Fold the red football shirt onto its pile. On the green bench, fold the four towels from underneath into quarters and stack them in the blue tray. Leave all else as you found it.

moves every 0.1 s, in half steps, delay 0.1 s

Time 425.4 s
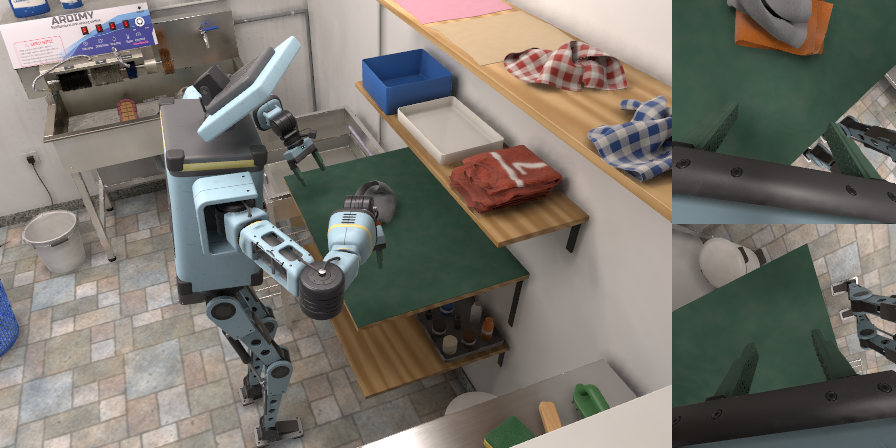C539 R507771526508600503402508483062e479711452 L467776651544585471446500416101e388720720

R506502472
R502500491500498500497
hold
hold
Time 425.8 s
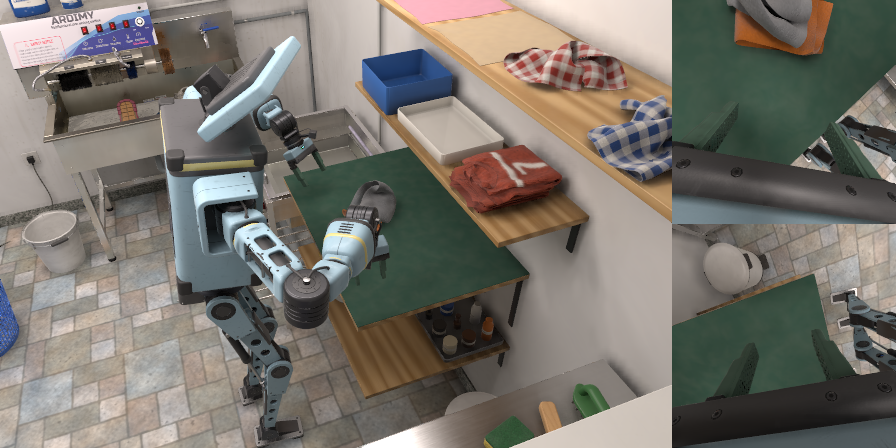C539 R508771519508600503403509478059e472711448 L467776651544585471446500416101e388720720

hold
hold
L510496492500494502494
L521494485503488503484
L538490477503482505500
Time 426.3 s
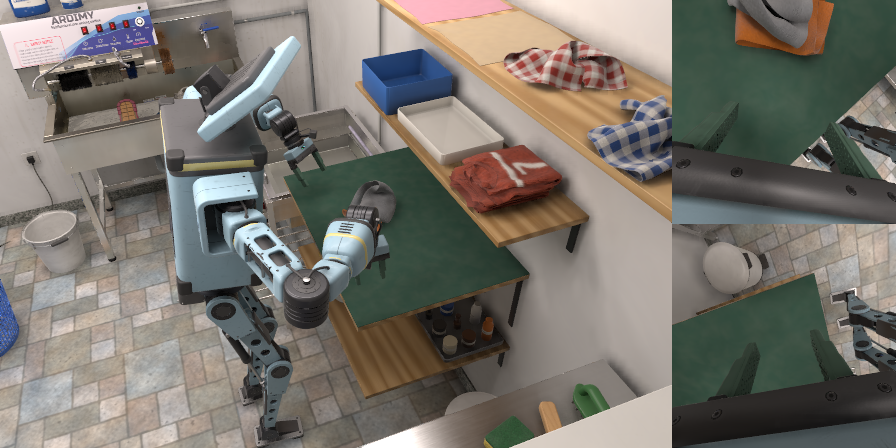C539 R508771519508600503403509478059e473711448 L468775650544585472448499415097e390721720

L549490471506478507490
L556488467506476507500e608522478
L557488469504476507490
L555488469504476509500
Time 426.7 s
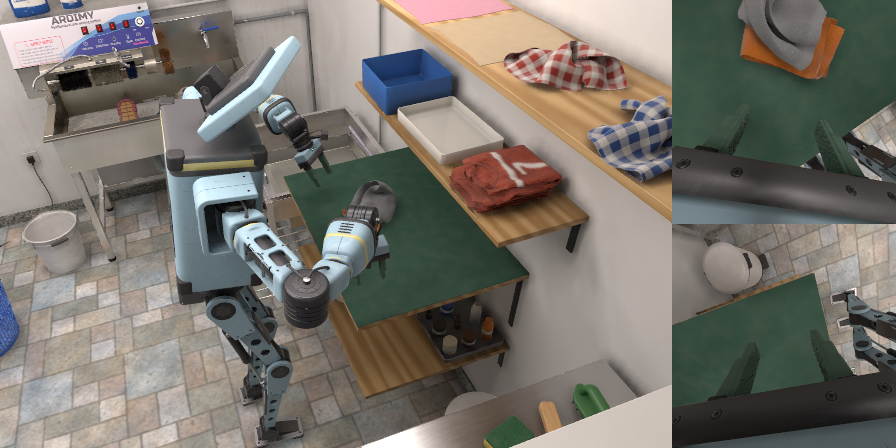C539 R508771519508600503403509478059e473711448 L477773644544588482461500408075e409727717

L552488468506476509489
L553488470506476509500
L553492472504476509492
L554496476504478509500
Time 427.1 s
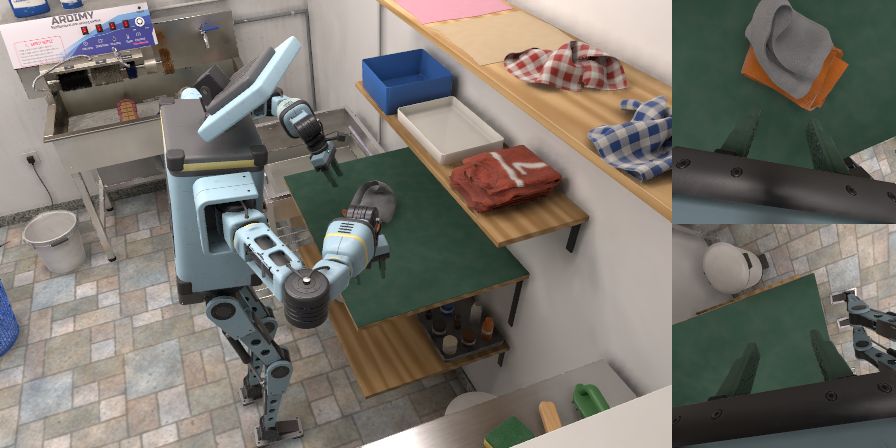C539 R508771519508600503403509478059e473711448 L489771637540591493478502402054e429729708

L552500478506478509493
L549506483506478509500
L548510485505478511493
L548512487505478511500
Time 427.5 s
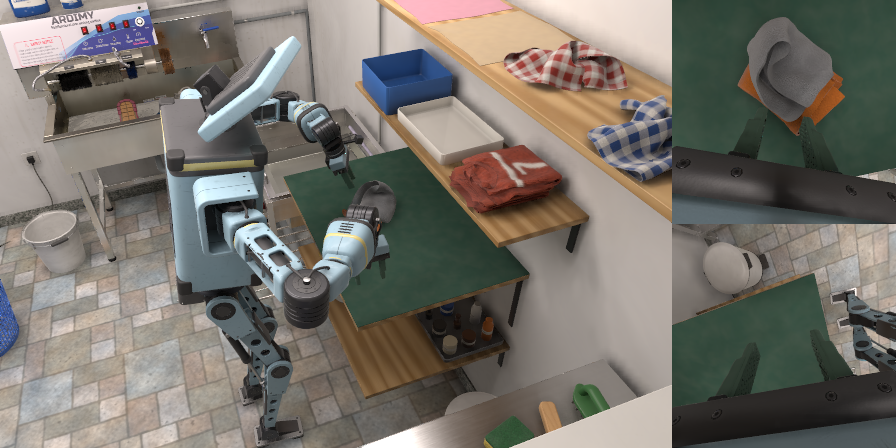C539 R508771519508600503403509478059e473711448 L501771633534594503495505400039e444729697

L549512489507478511492
L549514489507478511500
L549514489505478511493
L545516490505478511500
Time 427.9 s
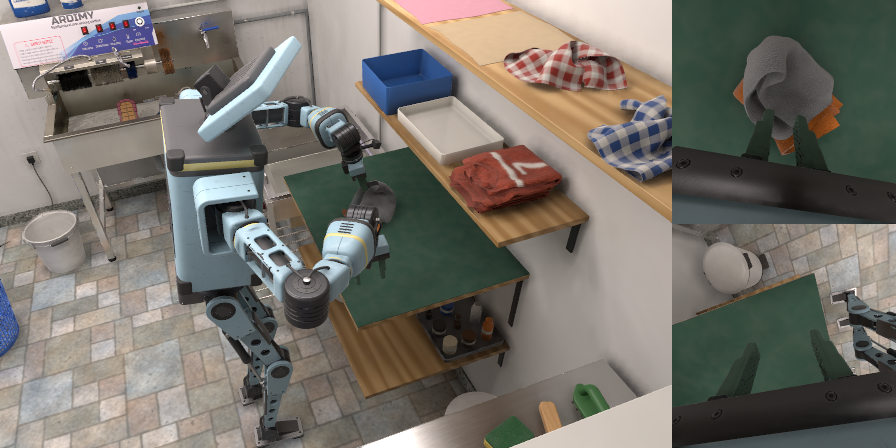C539 R508771519508600503403509478059e473711448 L511773630524596512511509401024e454729686

L541520491506478509497e532494452
L534530494506484507500
L526540498503490503500
L515550505500494502500
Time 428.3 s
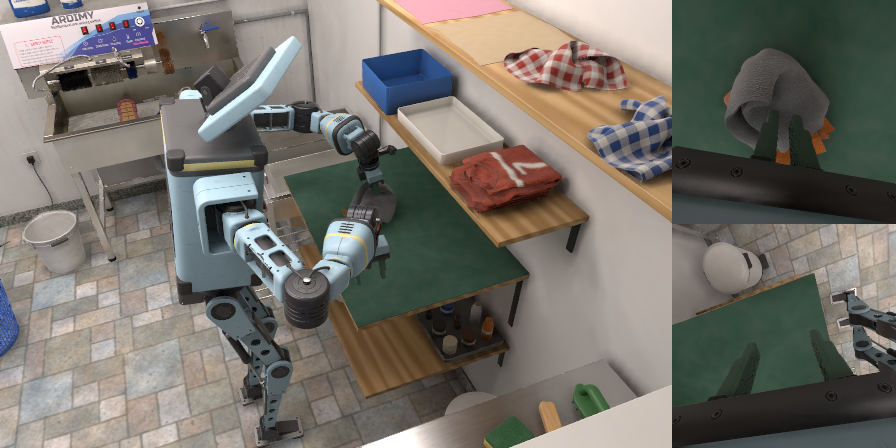C539 R508771519508600503403509478059e473711448 L520778628514597519525515404014e461729675

L510556506
L504550507
L501538504
L498520502
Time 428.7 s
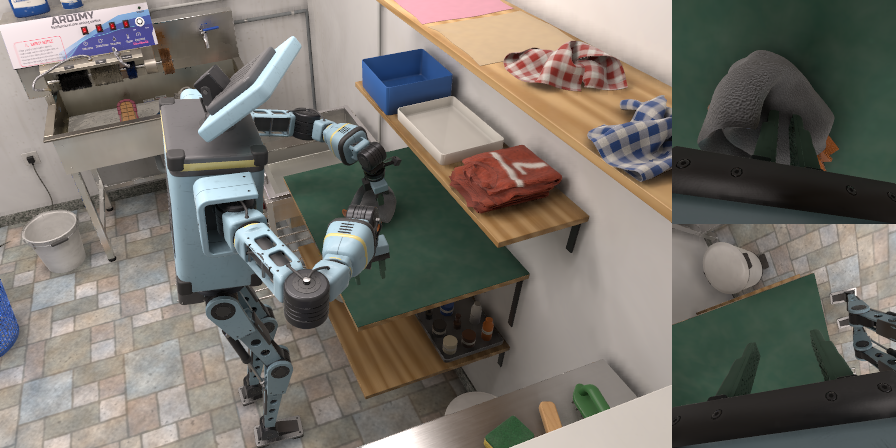C539 R508771519508600503403509478059e473711448 L522789629512597519528515405014e461734673

hold
hold
L499502504500500500510
L498504509500500500519
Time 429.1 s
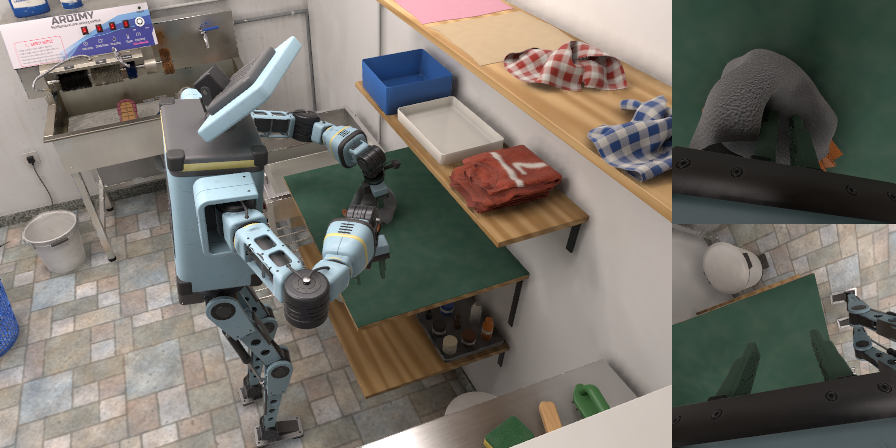C539 R508771519508600503403509478059e473711448 L522792629513597519528515405014e460735673

L496502511
L496500511500500500510
L496500511
L498500511500500500510
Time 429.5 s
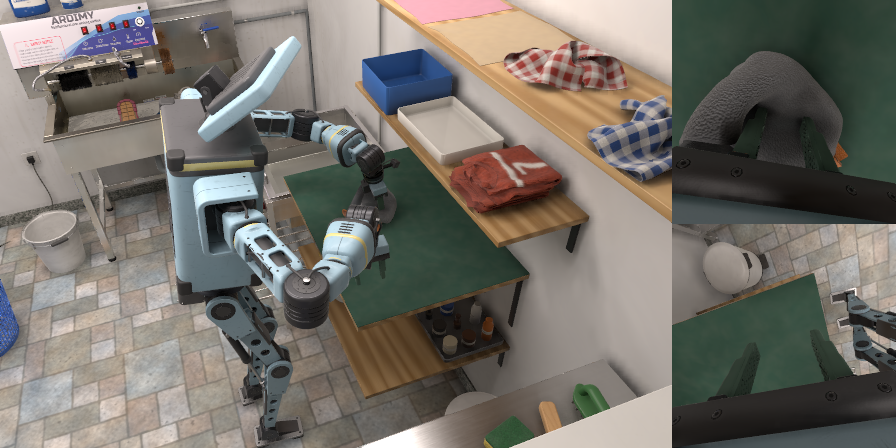C539 R508771519508600503403509478059e473711448 L522792632513597519528515405042e459735674

L496500511
L496498511500500500510
L497498513
L498500511500500500509
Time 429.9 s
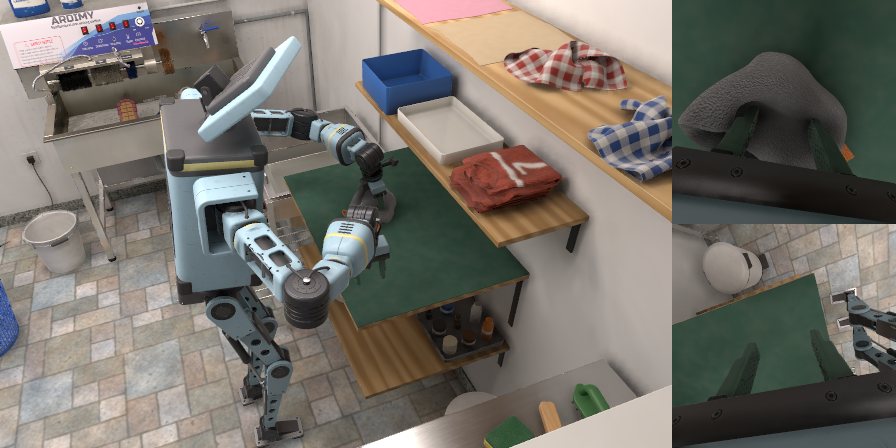C539 R508771519508600503403509478059e473711448 L521792634513597519528515405061e458735676

L498500511
L498500509500500500510
L496498511
L496500511500500500510
